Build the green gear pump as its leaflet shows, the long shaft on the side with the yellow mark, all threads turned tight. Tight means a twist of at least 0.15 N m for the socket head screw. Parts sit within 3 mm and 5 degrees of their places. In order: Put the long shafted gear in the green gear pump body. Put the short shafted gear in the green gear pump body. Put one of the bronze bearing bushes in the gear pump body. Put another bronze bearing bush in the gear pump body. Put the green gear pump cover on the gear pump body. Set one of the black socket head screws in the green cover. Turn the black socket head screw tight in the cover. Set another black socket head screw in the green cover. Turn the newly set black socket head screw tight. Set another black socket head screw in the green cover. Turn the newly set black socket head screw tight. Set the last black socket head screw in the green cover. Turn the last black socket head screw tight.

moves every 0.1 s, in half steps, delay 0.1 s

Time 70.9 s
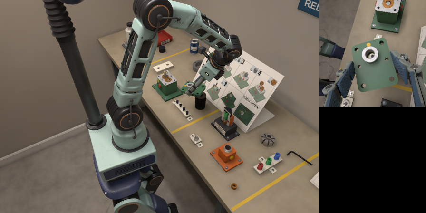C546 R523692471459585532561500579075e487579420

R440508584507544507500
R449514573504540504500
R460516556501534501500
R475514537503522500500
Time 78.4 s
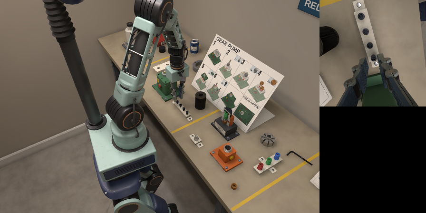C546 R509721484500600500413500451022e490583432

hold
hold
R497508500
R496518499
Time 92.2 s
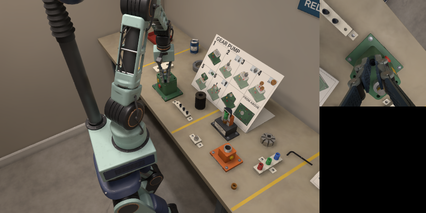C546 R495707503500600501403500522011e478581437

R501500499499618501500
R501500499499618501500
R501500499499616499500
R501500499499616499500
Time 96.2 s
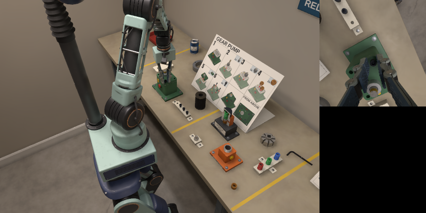C546 R495707503500600500407500462018e482582436

R500500500500382500500
R500500500500384500500
R500500500500384500500
R500500500500384500500
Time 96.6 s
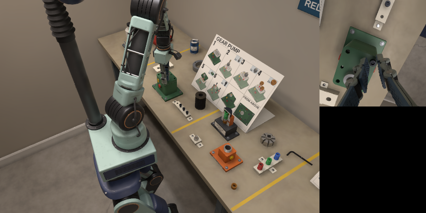C546 R495707503500600500481500402018e488583434

R500500500500382500500e524508493
R500500500501384501500
R500500500501384501500
R501500499500394500481
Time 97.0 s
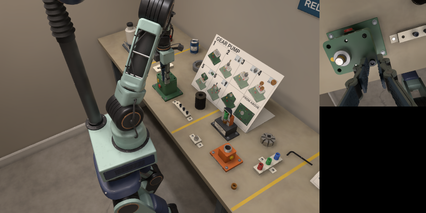C546 R495707503500600500556500417018e493585432

R500500500500434500500
hold
hold
hold
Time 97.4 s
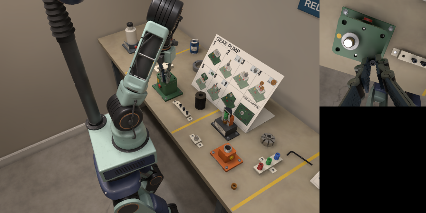C546 R495707503500600500590500456012e498587431

hold
R501500499500508500500
R501500499500548500500
R501500499499594499500
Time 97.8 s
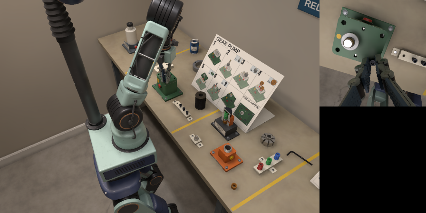C546 R495707503500600500589500454012e498587431

R501500499499614499500
R501500499500616500500
R501500499499618499500
R501500499497618500500
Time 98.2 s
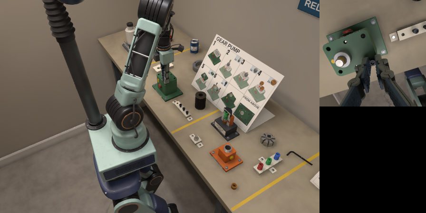C546 R495707503500600501520501402012e489583433

R501500499500616500500
R501500499499616499500
R501500499497616500500
R501500499499616501500
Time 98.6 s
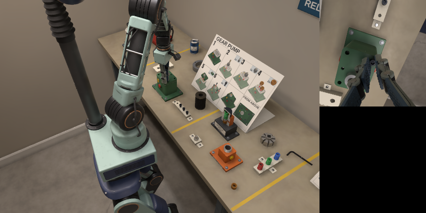C546 R495707503500600500436500423012e483582435

R501500499500616500500
R501500499499616499500
R501500499497616500500
R501500499499616501500
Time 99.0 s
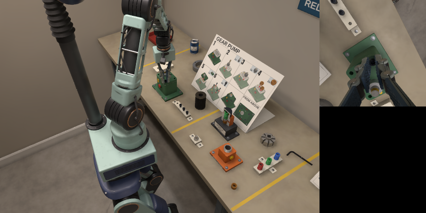C546 R495707503500600500400500501012e479581437

R501500499500616500500
R501500499500618500500
R501500499500618500500
R501500499500616500500
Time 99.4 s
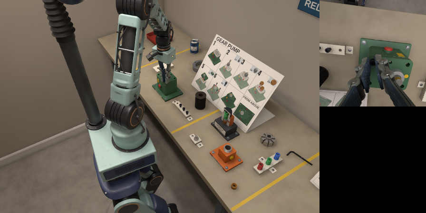C546 R495707503500600500429500571012e475581438

R501500499499614501500
R501500499499616501500
R501500499499616499500
R500500500499618499500
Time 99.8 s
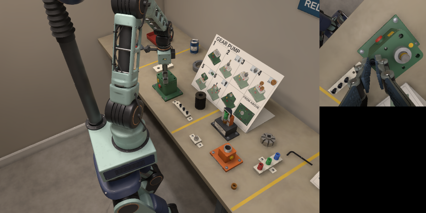C546 R495707503499600500509500600012e472581439

R500500500500616500500
R501500499500618500500
R501500499500616500500
R500500500499606501500
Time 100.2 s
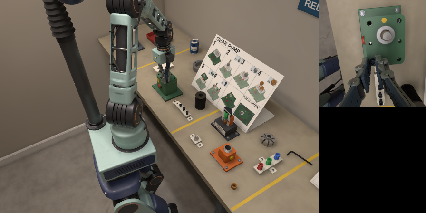C546 R494707503500600501589500545012e467581441

R500500500499566501500
R500500500499524499500
hold
hold
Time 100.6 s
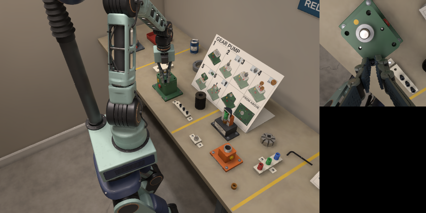C546 R494707503500600500600500506012e466581441

R501500499500498500510
R501500499500498500507
hold
hold
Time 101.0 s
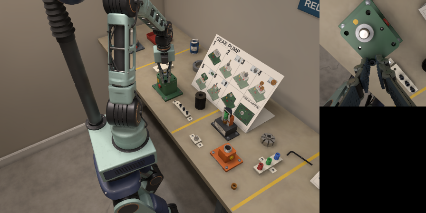C546 R495707503500600500600500507019e466581441

R499500501500492500500
R499500501500452500500
R500500500500408500500
R500500500500388500500
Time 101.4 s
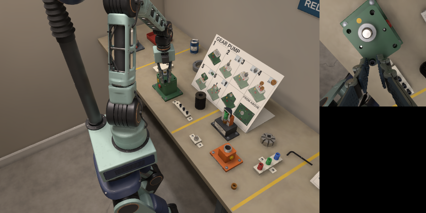C546 R495707503500600500595500531019e467581441

R500500500500382500500
R500500500501382501500
R500500500501382501500
R500500500500384500500
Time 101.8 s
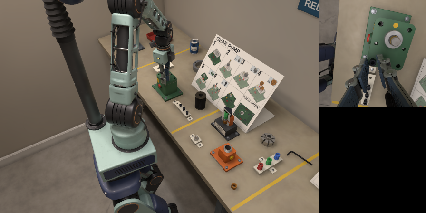C546 R495707503500600500546500589019e470581440

R500500500500384500500
R500500500500384500500
R500500500500384500500
R500500500500386500500
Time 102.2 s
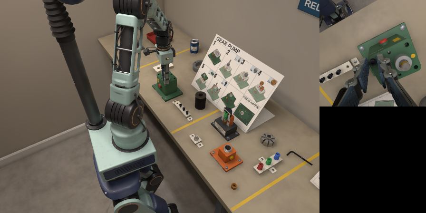C546 R495707503500600500450500586019e475581438

R500500500500384500500
R500500500500382500500
R500500500500382500500
R501500499500384500500
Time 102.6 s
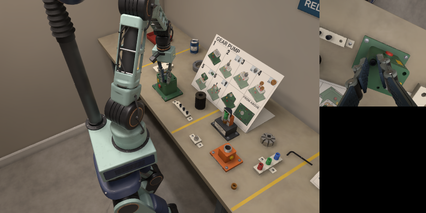C546 R495707503500600500404500527019e478581437

R500500500500384500500
R500500500501384501500
R500500500501386501500
R500500500500384500500
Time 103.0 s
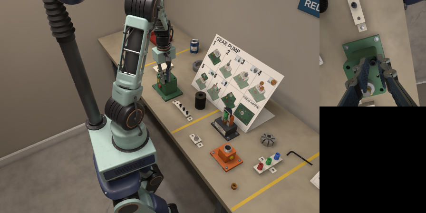C546 R495707503500600500425500434019e484582435

R500500500500382500500
R500500500500386500500
R500500500500384500500
R500500500500384500500
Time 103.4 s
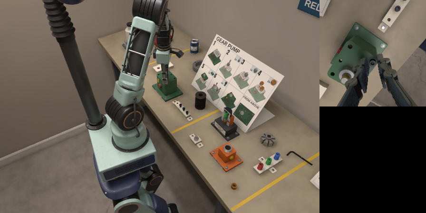C546 R495707503500600500492500400019e488583434

R500500500501384501500e525508491
R500500500501384501500
R500500500501392499481
R500500500500432500500
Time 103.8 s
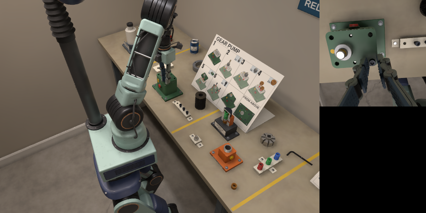C546 R495707503500600500580500439019e496586431

R500500500
R501500499500498500500
hold
hold
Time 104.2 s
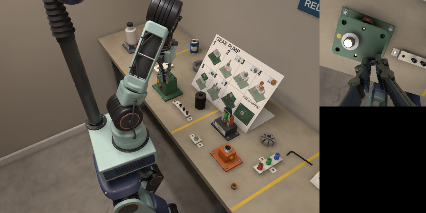C546 R495707503500600500590500456011e498586431

R501500499500508500500
R501500499500550500500
R501500499500594500500
R501500499500614500500
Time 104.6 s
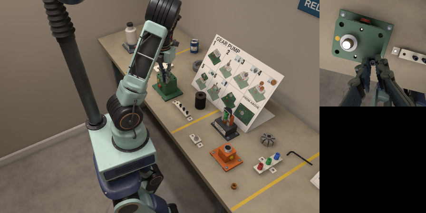C546 R495707503500600500576500435011e494585432

R501500499500620500500
R501500499497618500500
R501500499497620500500
R501500499499618499500
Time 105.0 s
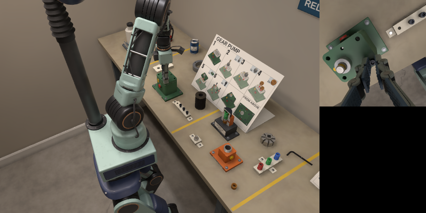C546 R495707503500600500498500400011e487583434

R501500499499616499500
R501500499499618499500
R501500499500618500500
R501500499499618501500
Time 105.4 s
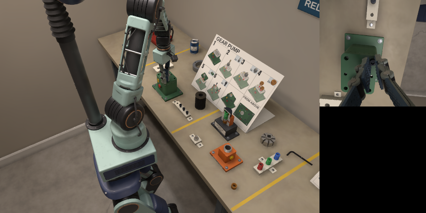C546 R495707503500600500428500430011e483582435

R501500499499618501500
R501500499497616500500
R501500499499616499500
R501500499500616500500
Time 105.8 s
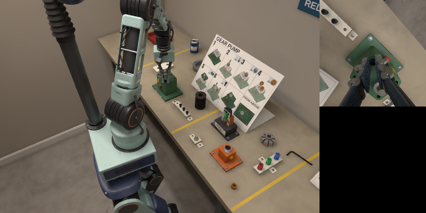C546 R495707503500600500403500522011e477581437

R501500499500618500500
R501500499499616501500
R501500499499616501500
R501500499499616499500
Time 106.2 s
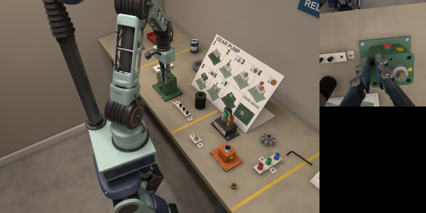C546 R495707503500600500446500584011e474581438

R501500499499616499500
R501500499500618500500
R501500499500616500500
R501500499499616499500
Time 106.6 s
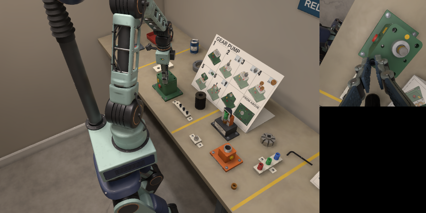C546 R495707503500600501541500591011e470581440

R501500499497618500500
R501500499499616501500
R501500499500608500500
R500500500499566499500
